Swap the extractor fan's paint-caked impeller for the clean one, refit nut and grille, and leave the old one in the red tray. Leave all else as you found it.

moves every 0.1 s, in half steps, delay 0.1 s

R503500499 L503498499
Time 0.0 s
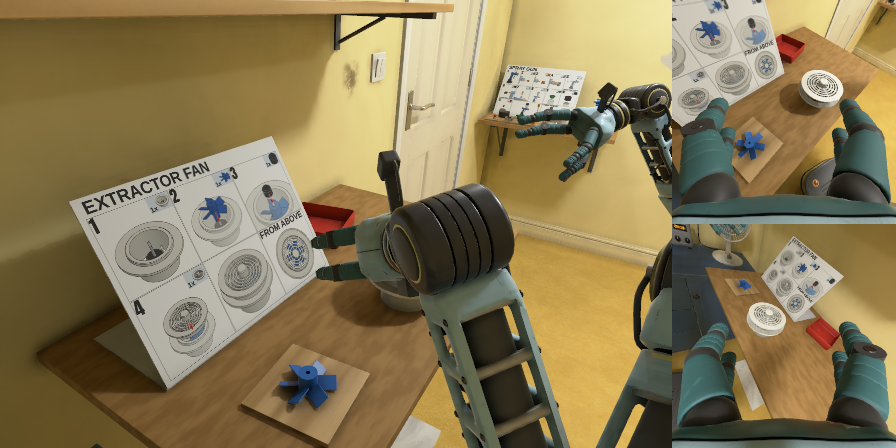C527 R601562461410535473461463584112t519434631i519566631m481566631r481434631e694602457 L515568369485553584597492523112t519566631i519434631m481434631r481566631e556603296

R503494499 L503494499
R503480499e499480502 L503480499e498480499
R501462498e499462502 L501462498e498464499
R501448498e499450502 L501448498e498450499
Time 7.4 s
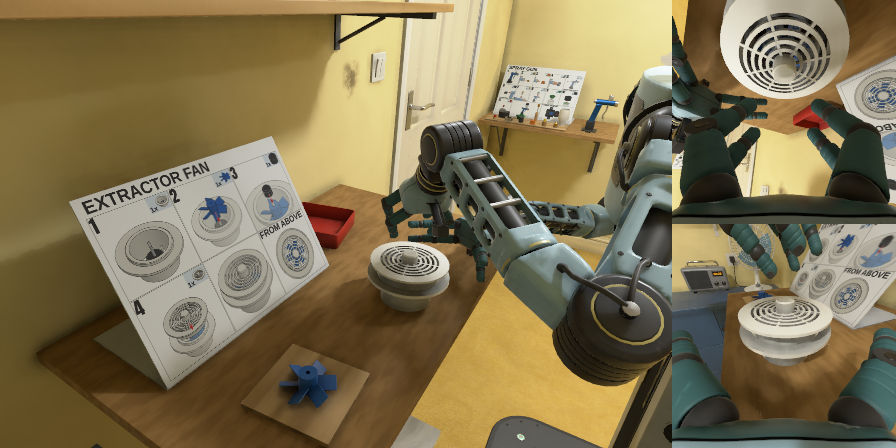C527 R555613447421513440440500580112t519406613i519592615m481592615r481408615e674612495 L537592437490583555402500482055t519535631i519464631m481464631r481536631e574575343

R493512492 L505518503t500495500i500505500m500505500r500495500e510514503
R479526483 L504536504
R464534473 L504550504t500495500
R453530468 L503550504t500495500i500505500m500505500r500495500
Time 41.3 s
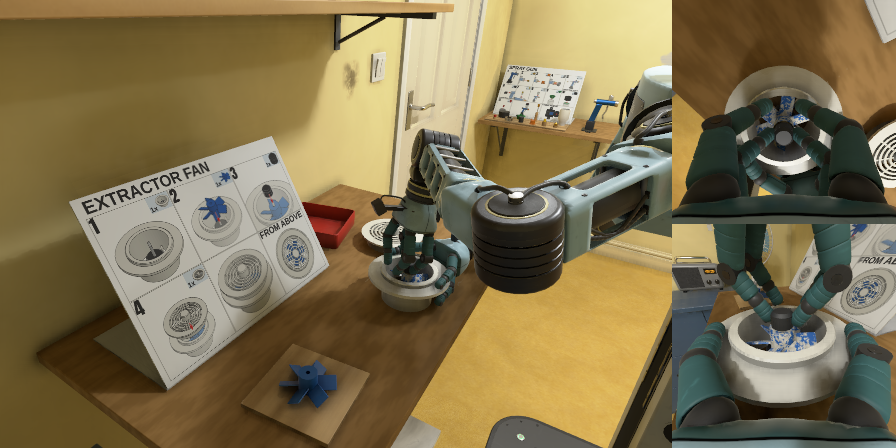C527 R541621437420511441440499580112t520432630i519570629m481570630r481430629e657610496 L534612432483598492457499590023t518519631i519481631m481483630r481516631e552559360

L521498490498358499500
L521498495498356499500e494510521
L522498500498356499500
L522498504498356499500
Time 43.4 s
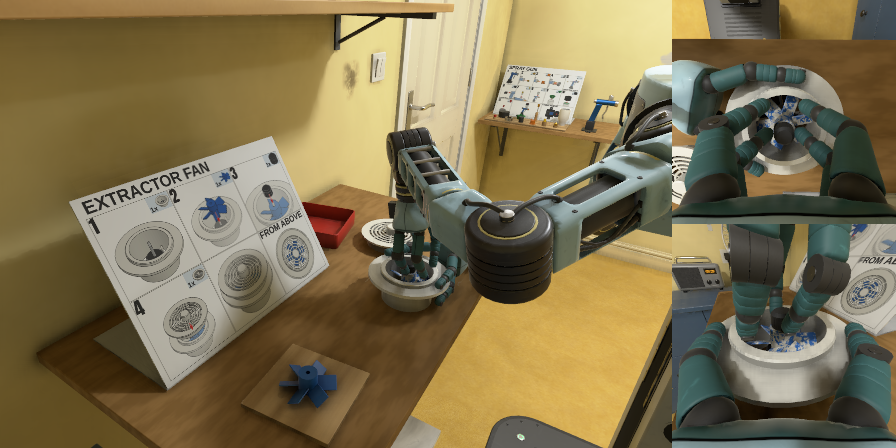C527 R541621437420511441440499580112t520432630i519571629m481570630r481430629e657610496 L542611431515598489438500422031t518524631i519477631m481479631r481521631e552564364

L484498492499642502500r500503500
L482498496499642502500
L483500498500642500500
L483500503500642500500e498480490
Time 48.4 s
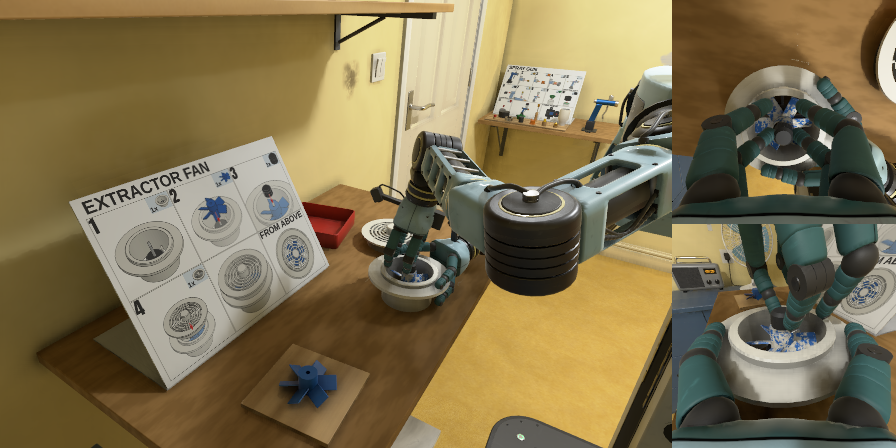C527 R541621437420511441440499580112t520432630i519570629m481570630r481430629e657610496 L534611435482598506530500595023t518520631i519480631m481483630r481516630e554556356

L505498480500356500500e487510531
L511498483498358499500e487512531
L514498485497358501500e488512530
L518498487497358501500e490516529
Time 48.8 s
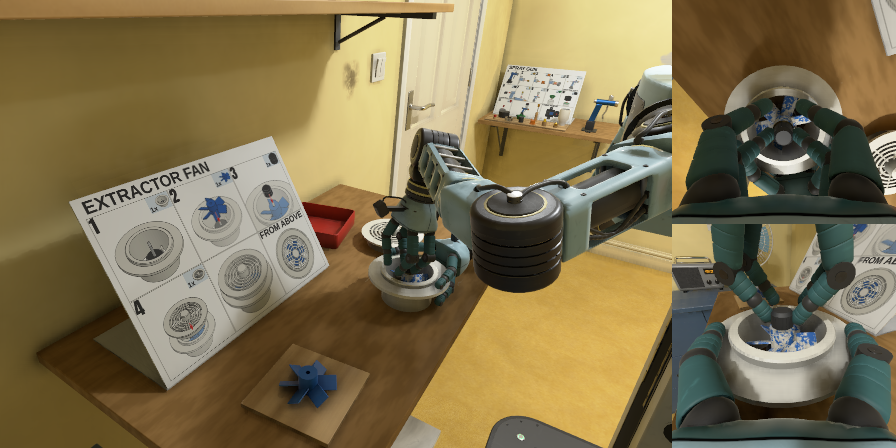C527 R541621437420511441440499580112t520432630i519570629m481570630r481430629e657610496 L534611432484598491447499585023t518520631i519481631m481483630r481516630e552558360

L521498490498356499500
L521498495498356499500
L523498498498358499500
L523498503498358499500
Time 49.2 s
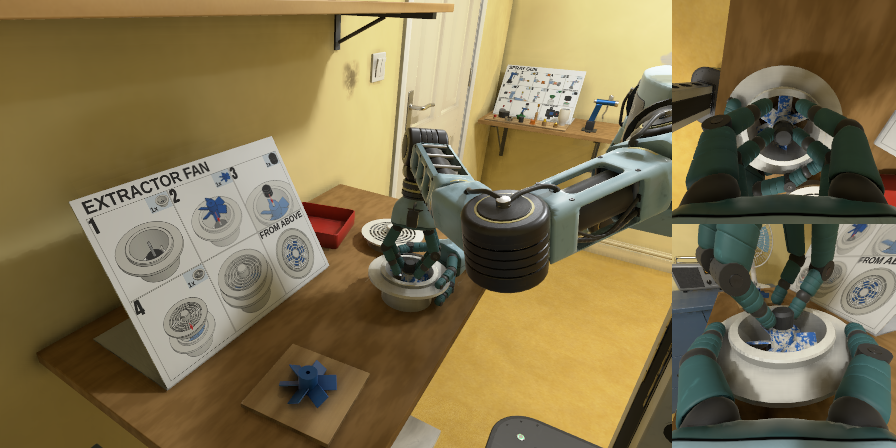C527 R541621437420511441440499580112t520432630i519570629m481570630r481430629e657610496 L538611429499598481400500505023t518520631i519480631m481483630r481516630e551562365

L521498508500358500500
L519498512500358500500
L517498515500358500500
L513498518501358498500
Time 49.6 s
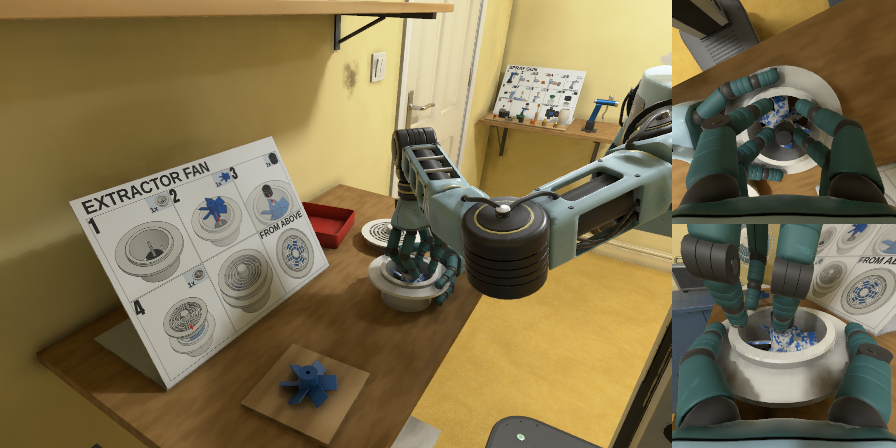C527 R541621437420511441440499580112t520432630i519571629m481570630r481430629e657610496 L541611430512598485424499435023t518520631i519480631m481483630r481516630e552563365

L509498518501364498500
L506498514501404498500
L503498508500450500500
hold
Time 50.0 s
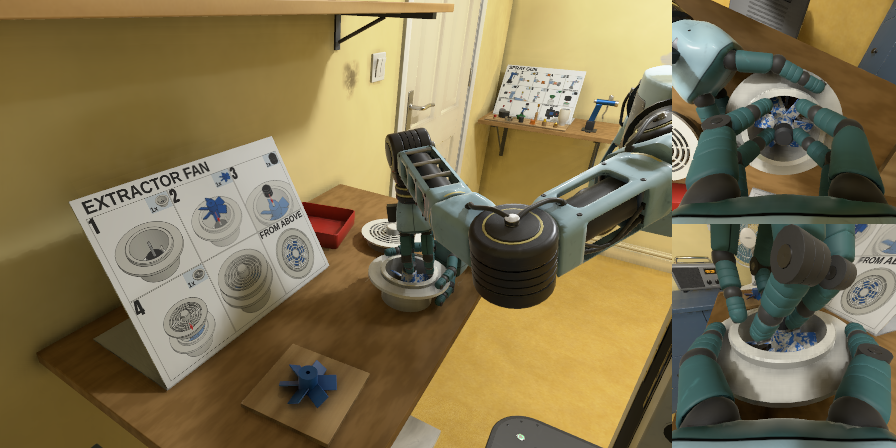C527 R541621437420511441440499580112t520432630i519571629m481570630r481430629e657610496 L543611433519598497484500401023t518520631i519480631m481483630r481516630e553565362

hold
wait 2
Lm500509496r500490496
L500498500500508500500m500501500r500501500
L500498496500548500500t500502500i500498500m500498500r500502500
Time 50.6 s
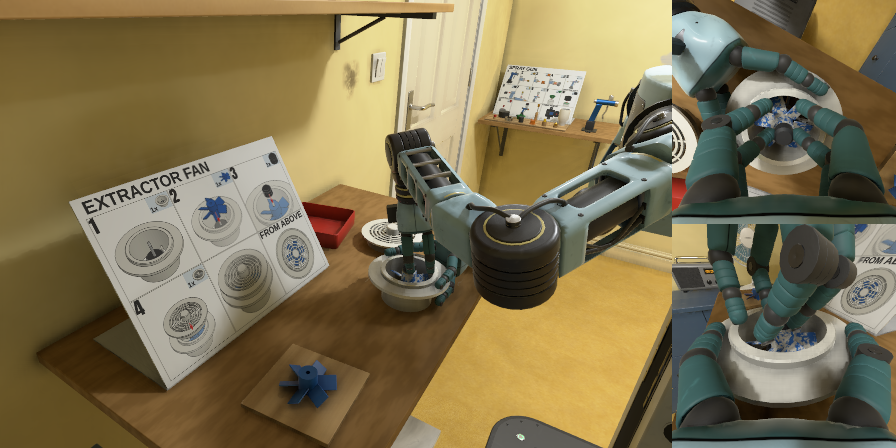C527 R541621437420511441440499580112t520432630i519571629m481570630r481430629e657610496 L543611433519598497487500401023t518520631i519480631m481483630r481517630e553565362

L496498489500594500500t500505500i500495500m500496500r500504500e490492515
L494500486500626500500t500505500i500495500m500496500r500504500e488488514
L489500486500638500500
L487500489500642500500i500498500m500497500r500503500
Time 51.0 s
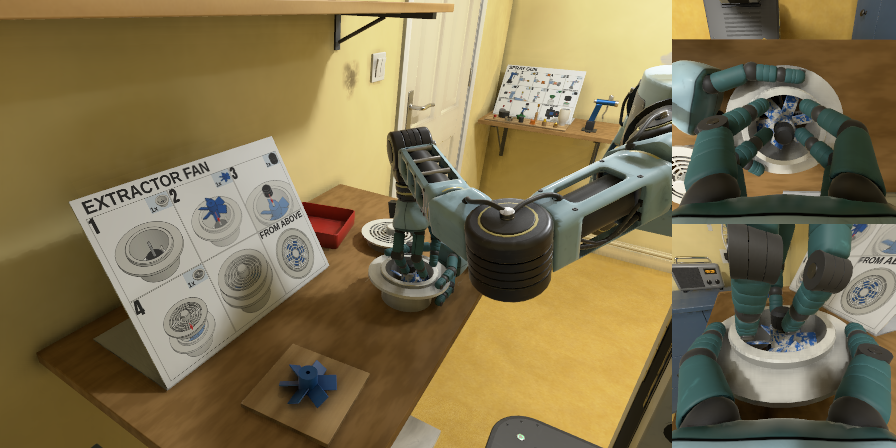C527 R541621437420511441440499580112t520432630i519571629m481570630r481430629e657610496 L542611431515598489438500422032t518524631i519476631m481479630r481521630e552564364

L485498490500642500500t500501500m500497500r500503500
L484498496499642502500i500499500m500497501
L483498498499642502500r500502501
L483500503499642502500
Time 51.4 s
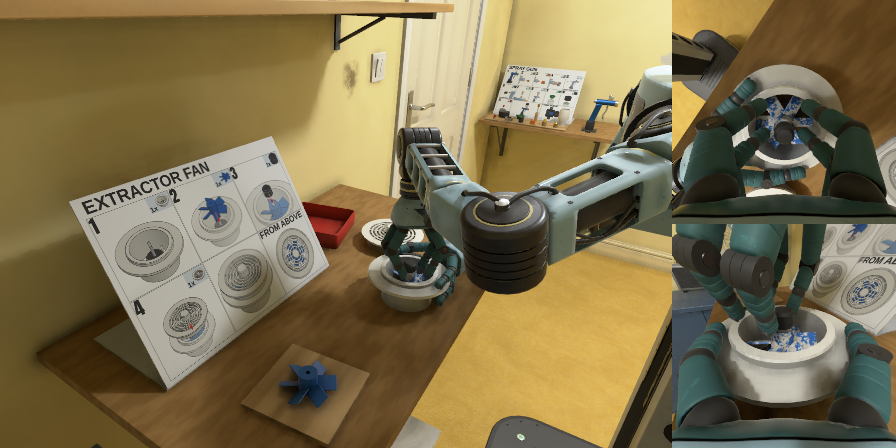C527 R541621437420511441440499580112t520432630i519571629m481570630r481430629e657610496 L539611430501598481400500496034t518525631i519475631m481476631r481524630e551562365

L483500507500642500500
L486500511500642500500
L488500514500644500500
L490498515500644500500
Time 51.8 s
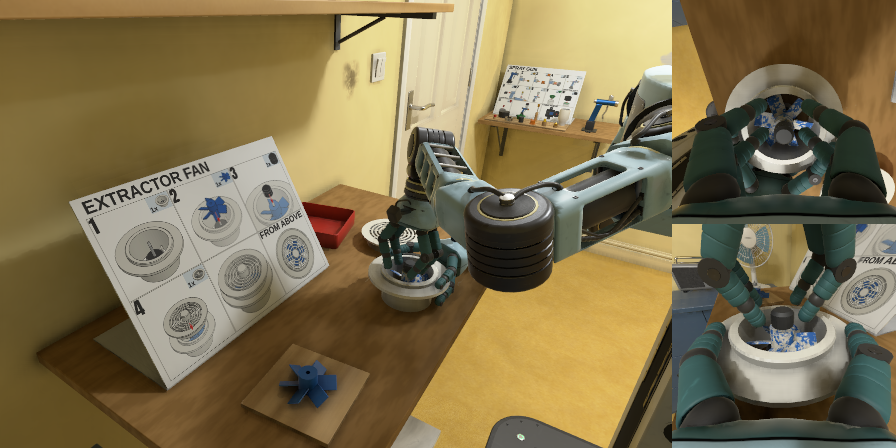C527 R541621437420511441440499580112t520432630i519571629m481570630r481430629e657610496 L535611431486598487431500573035t518525631i519475631m481475631r481525631e551560363

L494498517500644500500
L497498519502642501500
L504500520502642501500
L508500520502642501500
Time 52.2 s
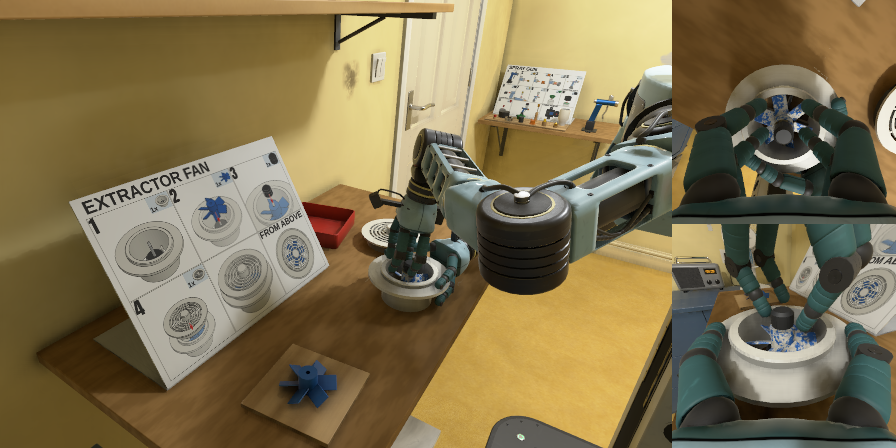C527 R541621437420511441440499580112t520432630i519571629m481570630r481430629e657610496 L534611434481598502511500599035t518525631i519475631m481475631r481525631e553558358

L512500517502642501500
L513500513500642500500e508480479
L517498511500642500500e504482487
L516498508501642498500e502488492
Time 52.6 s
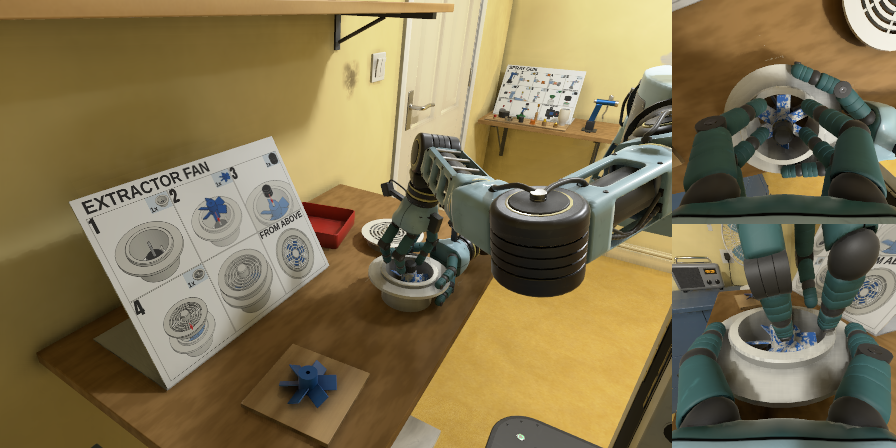C527 R541621437420511441440499580112t520432630i519571629m481570630r481430629e657610496 L536611437489598515582500557035t518525631i519475631m481475631r481525631e555555354

L518498504501642498500
L520500501503642499500
L520500496503644499500
L519500494500644500500
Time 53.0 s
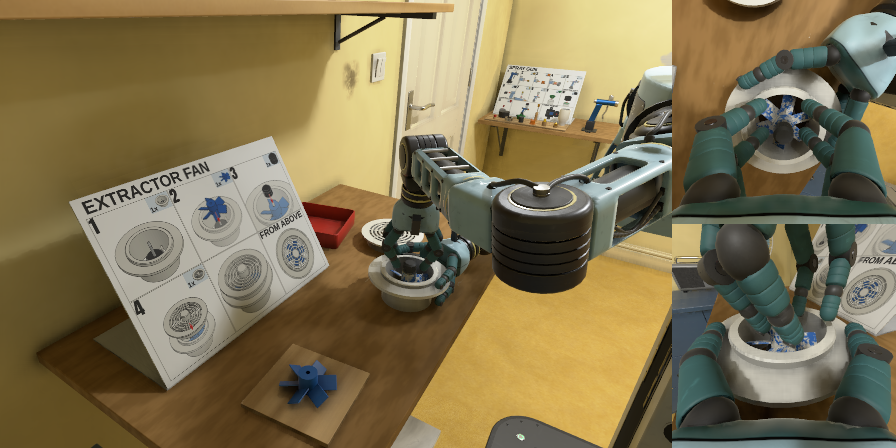C527 R541621437420511441440499580112t520432630i519571629m481570630r481430629e657610496 L539611438505598518597500476035t518525631i519475631m481475631r481525631e555554354

L516498490500636500500
L511498492500596500500
hold
hold
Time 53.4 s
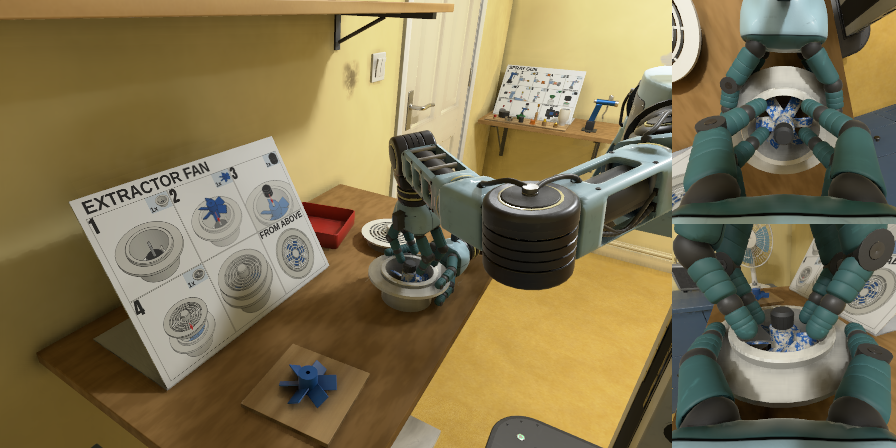C527 R541621437420511441440499580112t520432630i519570629m481570630r481430629e657610496 L542611436516598511557500418035t518525631i519475631m481475631r481525631e553555357

hold
L502500501
L502500501500500500500
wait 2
Lt500494500i500506500m500510501r500489500
Lm500520494r500480494
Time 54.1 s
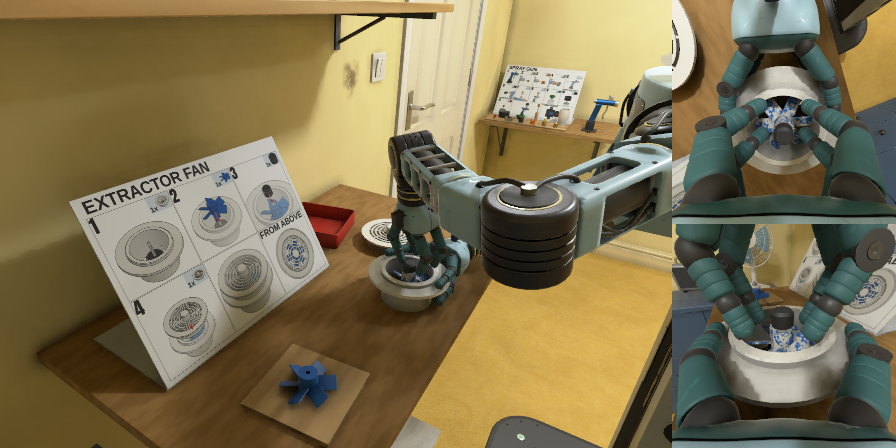C527 R541621437420511441440499580112t520432630i519570629m481570630r481430629e657610496 L542611436516598510554500416034t518525631i519475631m481475631r481525631e553555357

Lm500520493r500480493
Lm500519492r500481492
Lm500519492r500481492
hold
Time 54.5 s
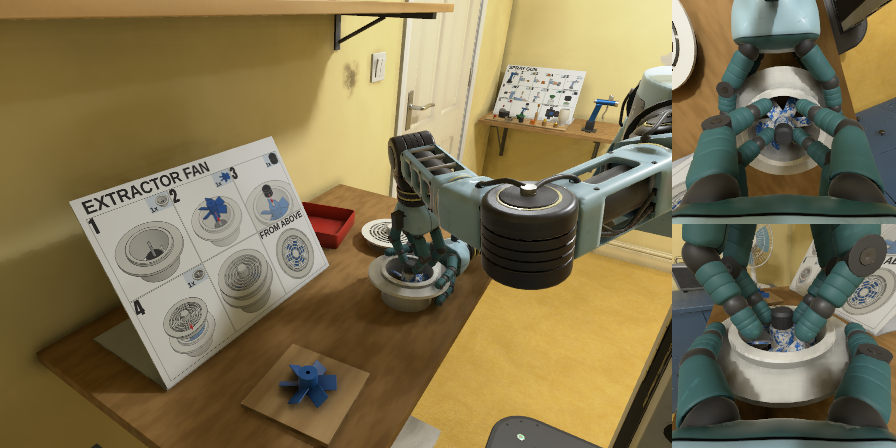C527 R541621437420511441440499580112t520432630i519570629m481570630r481430629e657610496 L542611436516598511554500416023t518520631i519480631m481483630r481516630e553555357

hold
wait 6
L496496504500452500500
L491496509500404500500
L487496509500370500500
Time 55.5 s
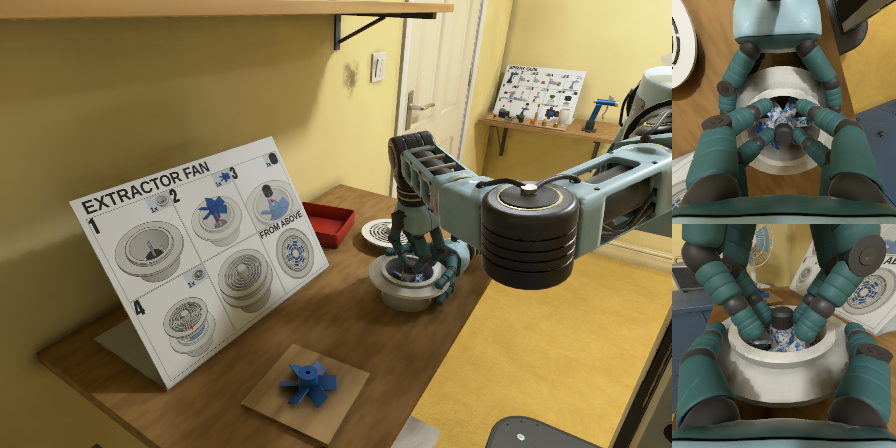C527 R541621437420511441440499580112t520432630i519570629m481570630r481430629e657610496 L542611437516598512560500420023t518519631i519481631m481483630r481516630e553555357

L485496508500360500500
L483496503500358500500
L482498500500358500500e504492491
L482498496500358500500
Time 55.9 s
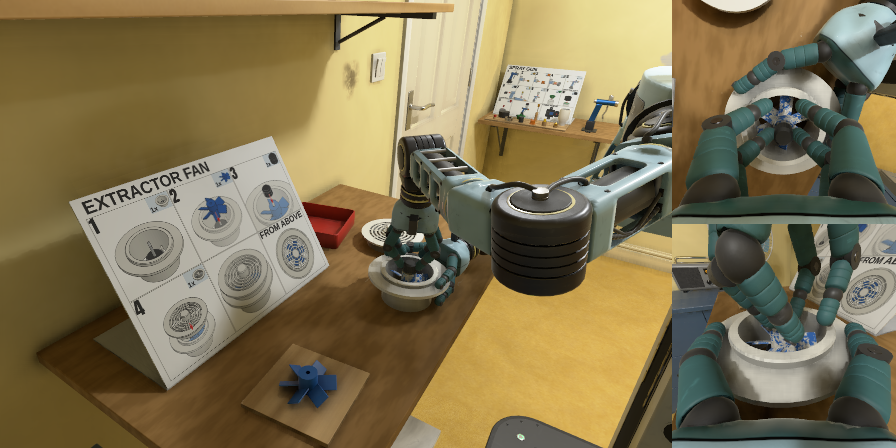C527 R541621437420511441440499580112t520432630i519570629m481570630r481430629e657610496 L539611438503598519599500487023t518519631i519481631m481483630r481516630e555555354

L484496492499356502500
L487496487499356502500
L489496486500356500500
L493498483500356500500
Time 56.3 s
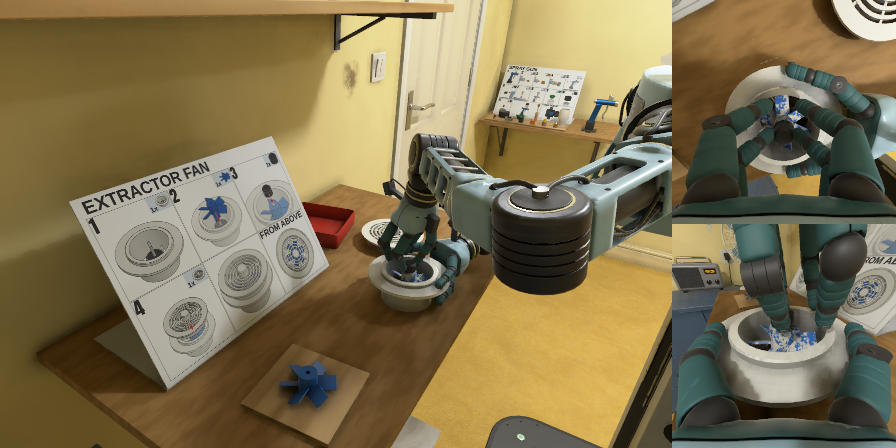C527 R541621437420511441440499580112t520432630i519570629m481570630r481430629e657610496 L535611437487598514575500566023t518519631i519481631m481483630r481516630e555555354

L496498480498356499500
L501496480497356501500
L505496480497358501500
L511496483497358501500
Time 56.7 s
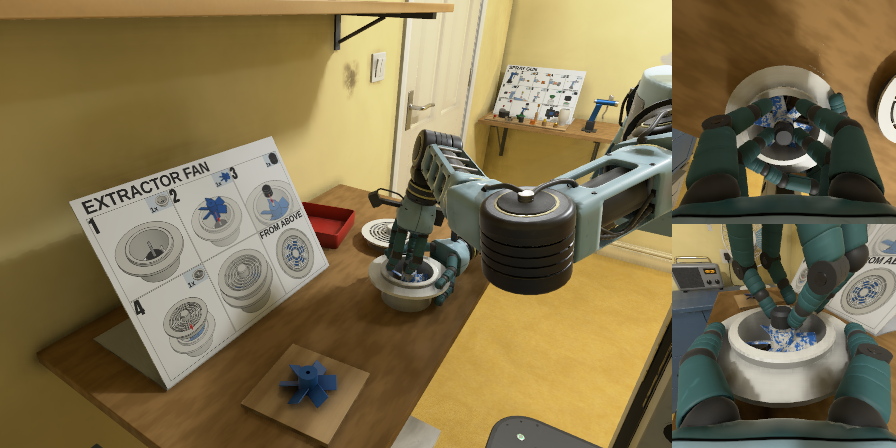C527 R541621437420511441440499580112t520432630i519570629m481570630r481430629e657610496 L534611434481598500498499600023t518519631i519481631m481483630r481516630e553557358

L514498485498358499500e488510530
L518498487498356499500
L519496489498356499500
L521496495498358499500
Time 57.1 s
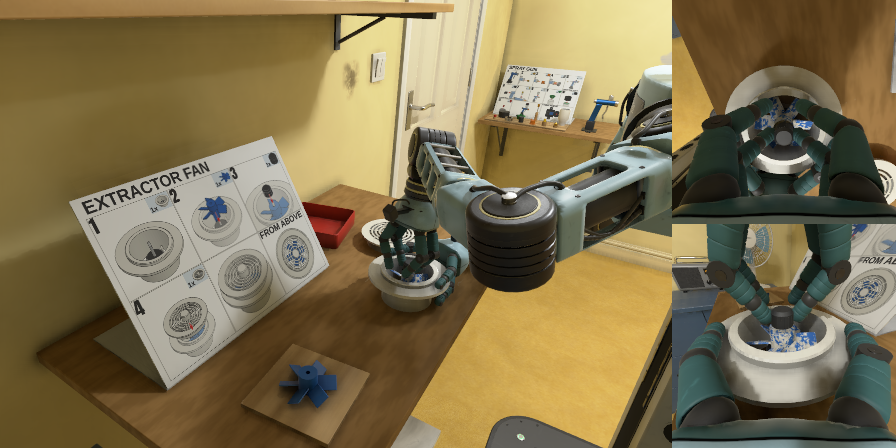C527 R541621437420511441440499580112t520432630i519570629m481570630r481430629e657610496 L535611430488598486423500564023t518519631i519481631m481483630r481517630e551559362

L521496497498358499500
L521496502500358500500
L521496506500358500500
L520496510500358500500
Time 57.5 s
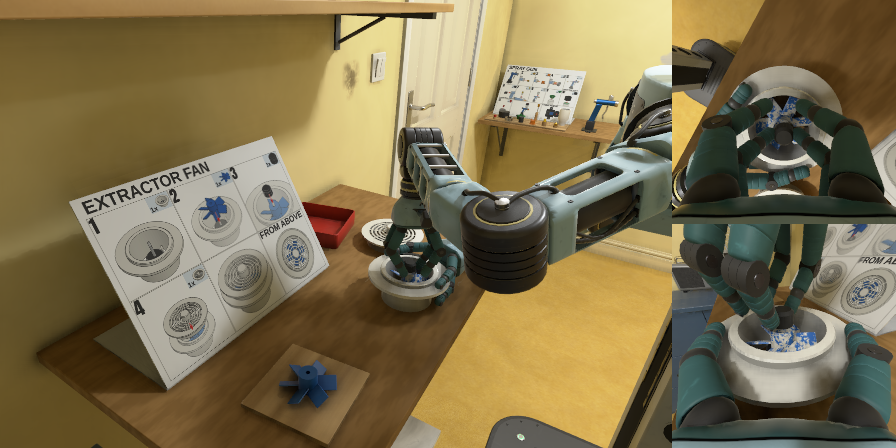C527 R541621437420511441440499580112t520432630i519570629m481570630r481430629e657610496 L539611429503598481401500483023t518519631i519481631m481483630r481516630e551562365

L515498514498358499500
L513498518498358499500
L509496518500364500500
L505496512500404500500
